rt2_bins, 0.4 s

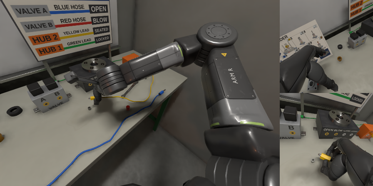R 516 -90 56, 9 30 -95, 95 -30 0, 4, tips 18 33 106, 18 59 108, 7 45 62, -10 43 56, -22 42 51. L 412 302 241, 5 -31 -95, -99 -17 0, 96, tips 15 12 123, 21 -106 124, 4 -106 125, -13 -107 122, -28 -104 102. Base. Head -33 36. Camera 155 -46 436, 56 -44 -70, -54 -84 10

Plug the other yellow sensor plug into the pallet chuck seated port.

0 149 99 130 128 129 73 255 128 128 128 128 128 128 128 128 128 128 128 128 128 128 128 128 128 128 128 128 128 0 128 128 128 128 128 128 128 128 128 128 128 128 128 128 128 128 128 128 128 128
